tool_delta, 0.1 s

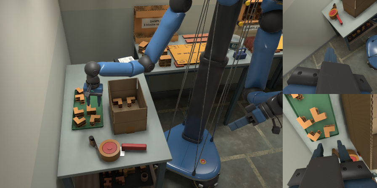R -232 879 913, -6 100 -3, 100 7 3, 45. L 392 711 619, -76 65 -4, 41 52 75, 0. Base. Camera 1048, 2 66 75, 100 -3 0

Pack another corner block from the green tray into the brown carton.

R490488551495501504500 L500500500500500500501 B500500500
